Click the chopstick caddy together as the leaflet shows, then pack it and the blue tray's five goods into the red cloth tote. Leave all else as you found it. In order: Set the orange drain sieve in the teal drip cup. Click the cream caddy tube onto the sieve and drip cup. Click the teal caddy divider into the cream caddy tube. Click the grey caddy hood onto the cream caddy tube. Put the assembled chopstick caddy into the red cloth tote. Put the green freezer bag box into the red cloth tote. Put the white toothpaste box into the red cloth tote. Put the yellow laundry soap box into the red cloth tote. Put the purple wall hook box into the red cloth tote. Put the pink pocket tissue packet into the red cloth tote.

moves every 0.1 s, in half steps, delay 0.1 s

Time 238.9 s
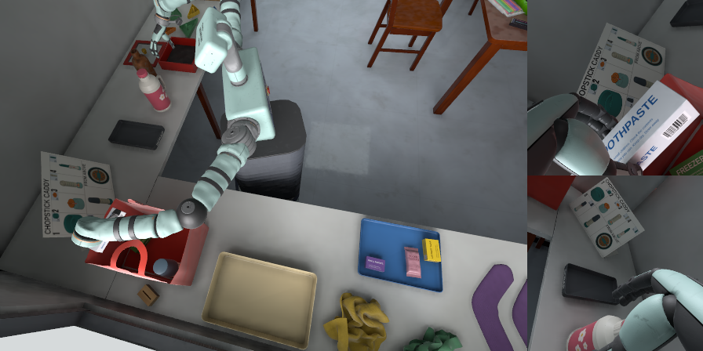C565 R370699508500600500423500436073t513496605i518582606m504582605e451660558 L341716303500600500592500461035t512486605i517439605m503438605e433679304

L488496534500516500500
L491522537500520500500
L499552532500520500500
L503576520500512500500
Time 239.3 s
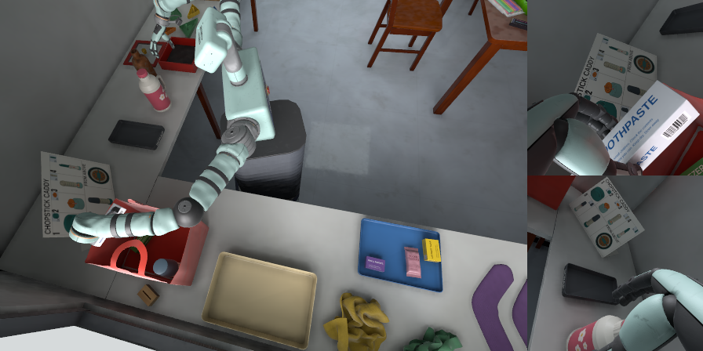C565 R370700508500600500423500436073t513496605i518582606m504582605e451660558 L339718308500600500587500451035t512486605i517439605m503438605e430681305

L504592508501506503500
L503598503
L502598501500500500500
L502598501e485542507
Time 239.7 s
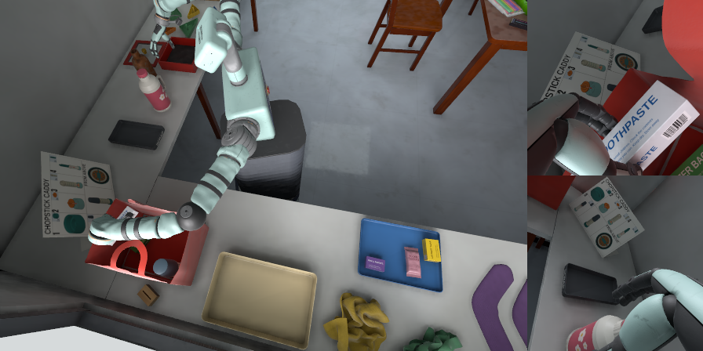C565 R370700508500600500423500436073t513496605i518582606m504582605e451660558 L339738311500600500584501446035t512486605i517439605m503438605e430690305

L499598502
L499596502
L502594501
L502586501
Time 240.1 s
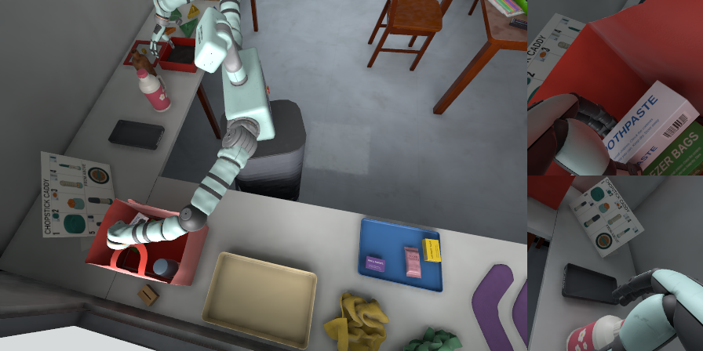C565 R370700508500600500423500436073t513496605i518582606m504582605e451660558 L338761311500600500584500446035t512486605i517439605m503438605e427701307

L502574501
L502552501
L504532501
L502512501
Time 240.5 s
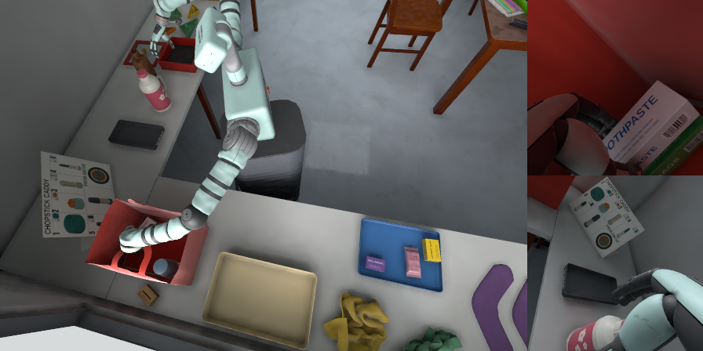C565 R370700508500600500423500436073t513496605i518582606m504582605e451660558 L338779311500600500584500446035t512486605i517439605m503438605e424712311

hold
L502496501
Lt500488498i500508499m500504498
Lt500491499i500506500m500503499
L502498501t500497500i500502500m500501500
Lt500501500i500499500m500499501
Lt500501500i500499499m500499500
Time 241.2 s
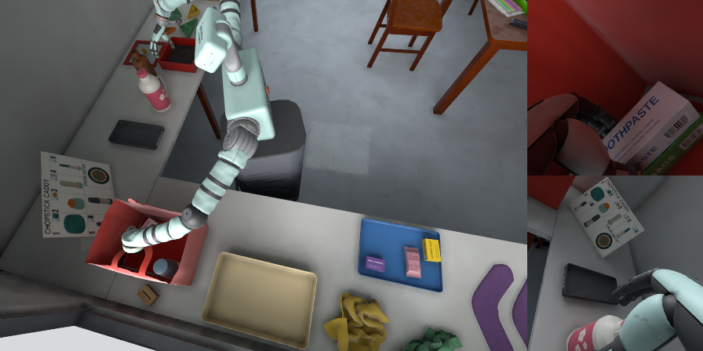C565 R370700508500600500423500436073t513496605i518582606m504582605e451660558 L338781311500600500584500446037t512487605i517438606m503438605e424713312

Lt500502500i500498500m500498500
Lt500502500i500497500m500497500
L502494501t500505500i500493500m500494500
L502470501t500509500i500489500m500489500
L502440501t501513500i500485500m500485500e508460484
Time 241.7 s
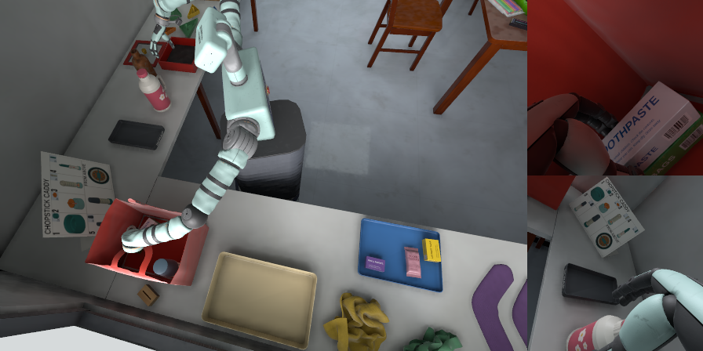C565 R370700508500600500423500436073t513496605i518582606m504582605e451660558 L338780311500600500584500446046t512491605i518433606m503433605e424713312

L504414501t501512500i500486500m500486500
L504398501
L504392501
L502390501
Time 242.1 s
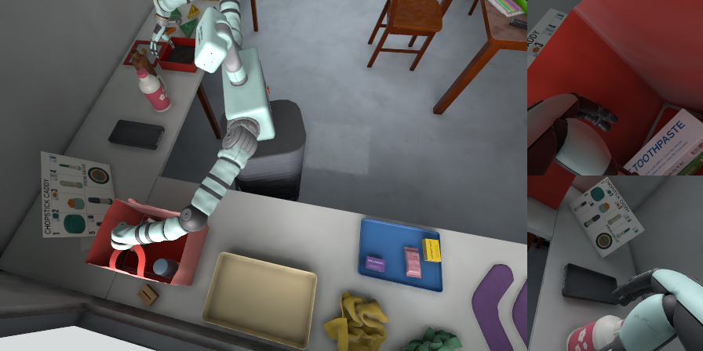C565 R370700508500600500423500436073t513496605i518582606m504582605e451660558 L338761311500600500584500446074t513504605i518417606m503418605e427702307

L501390503
L501390503e499450497
L501390498500502500500e495450502
L500392494500506500500e486456508
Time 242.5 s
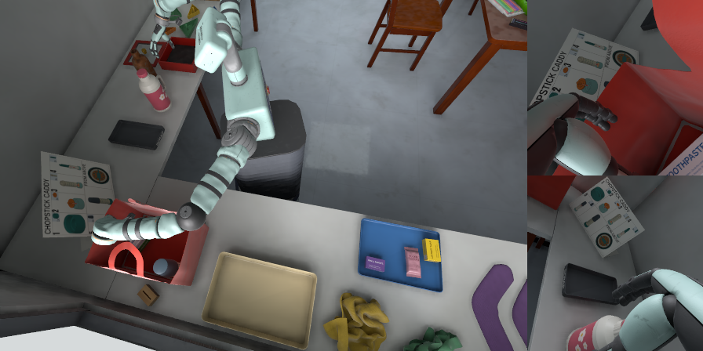C565 R370700508500600500423500436073t513496605i518582606m504582605e451660558 L338737311500600500584500446075t513504605i518417606m503418605e429691305

L495404490500514500500
L492422486500520500500
L493458491500520500500
L498490495500518500500
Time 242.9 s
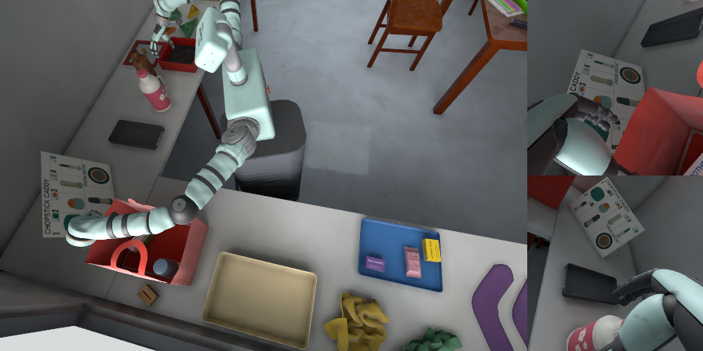C565 R370700508500600500423500436073t513496605i518582606m504582605e451660558 L337718309500600500577500436075t513504605i518417606m503418605e424683308

L501500498500512500500
L503500499
hold
hold
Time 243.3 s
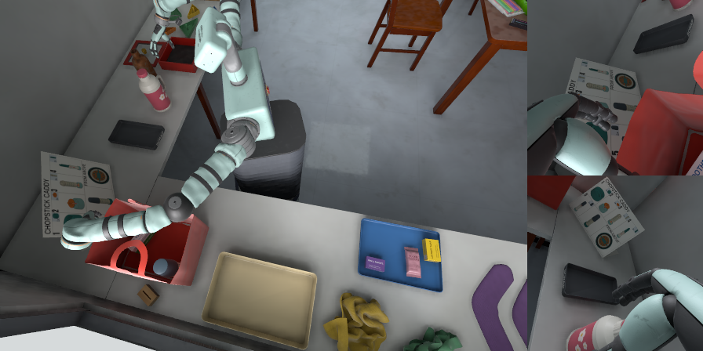C565 R370700508500600500423500436073t513496605i518582606m504582605e451660558 L336718308500600500572500431075t513504605i518417606m503418605e421683311

hold
hold
B499501502
B495503508
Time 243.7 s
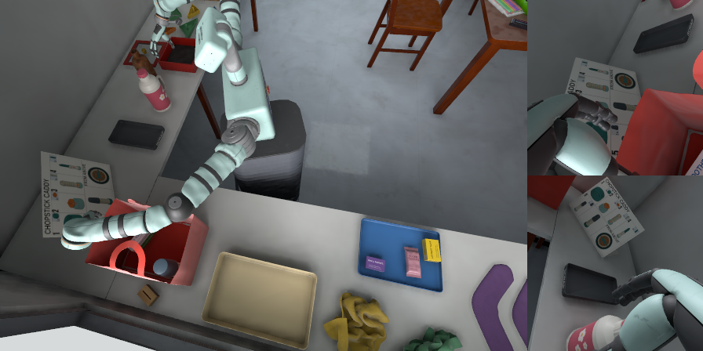C565 R370700508500600500423500436073t513496605i518582606m504582605e451660558 L336718308500600500573500431075t513504605i518417606m503418605e421683311

B490506516
B485509525
B480513534
B475515541
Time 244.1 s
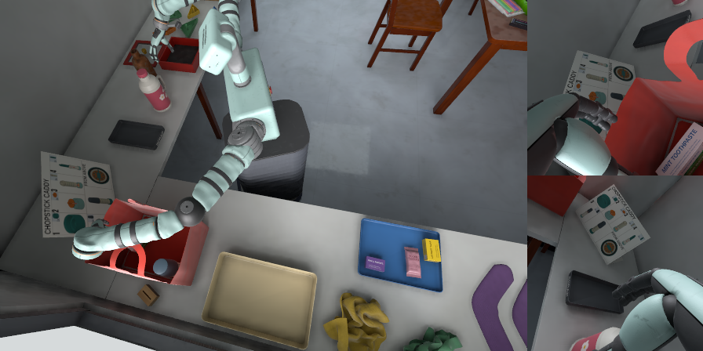C565 R371700499501600500427500431073t513496605i518582606m504582605e450660555 L349718298500600500577500436075t513504605i518417606m503418605e431683306

B471518548
B467520556
B463521562
B460523567
